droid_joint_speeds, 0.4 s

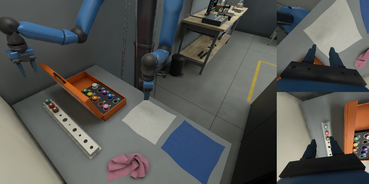R joints 16 34 84 0 -111 -89, 613 -372 272, 11 -4 -99, -95 29 -11, 45. L joints -1 -5 116 0 -111 -64, 396 210 152, 0 0 -100, 90 43 0, 45. Torso joints 845. Base. Camera 937 364 701, -68 -25 -69, -38 92 4

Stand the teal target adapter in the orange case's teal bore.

[0.01, 0.14, -0.81, 0.02, 0.42, 0.00, 0.52, 0.00, 0.00, 0.00, 0.00, 0.00, 0.00, 0.52, 0.000, 0.000, 0.000, 0.000]
